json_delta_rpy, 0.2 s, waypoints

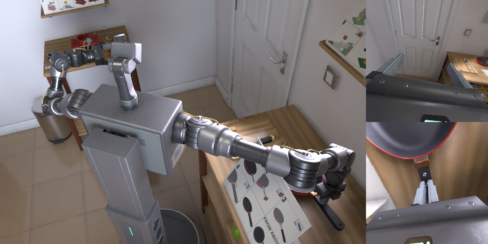R 170 -772 928, 0 0 -100, 67 -74 0, 8. L 495 349 1241, 67 -72 -15, -74 -66 -12, 110. Base. Camera -673 -568 2162, 63 31 -71, 37 -92 -7

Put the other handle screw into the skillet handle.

{"right": {"position": {"x": 0.2, "y": -0.1, "z": -2.4}, "rotation": {"roll": -0.1, "pitch": 0.5, "yaw": -6.5}, "grip": 0.00}, "left": {"position": {"x": 0.1, "y": -0.1, "z": 0.0}}}
